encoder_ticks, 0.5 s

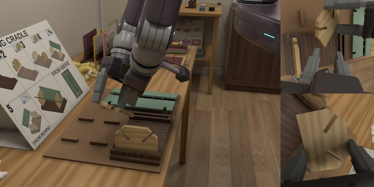R joints -4 44 50 65 97 30 -29, 531 -45 104, 33 52 -78, 76 35 55, 77. L joints -3 59 -6 113 -97 -34 75, 472 41 163, 11 -56 -82, -52 -74 43, 30. Torso joints 808. Base. Camera 567 754 487, -14 -90 -41, -99 15 0
2005,2549,2614,2790,3154,2393,1724,77,2008,2721,1976,3328,945,1665,2901,30,808,0,0,2048

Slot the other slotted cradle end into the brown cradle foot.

2071,2457,2768,2760,3196,2533,1405,67,2015,2751,1954,3268,830,1564,3018,30,808,0,0,2048
